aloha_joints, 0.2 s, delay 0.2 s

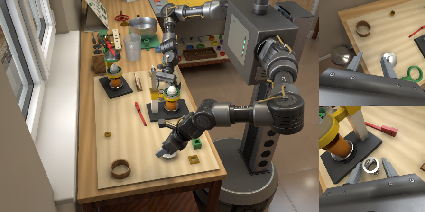R joints 73 43 -113 118 -10 -27 -102, 485 -97 43, 40 62 -67, 84 -54 0, 57. L joints 107 69 -119 105 -41 2 -90, 567 415 167, 47 -33 -82, -58 -82 0, 54. Torso joints 719. Base. Camera 701 1213 1046, -12 -76 -63, -99 17 -2
[1.867, 1.209, -2.076, 1.828, -0.717, 0.042, -1.563, 0.49, 1.278, 0.750, -1.967, 2.060, -0.179, -0.480, -1.775, 0.52, 0.719, 0.000, 0.000, 0.000]

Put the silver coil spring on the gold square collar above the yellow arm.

[1.867, 1.209, -2.076, 1.828, -0.717, 0.042, -1.563, 0.49, 1.278, 0.749, -1.967, 2.061, -0.179, -0.481, -1.775, 0.33, 0.719, 0.000, 0.000, 0.000]
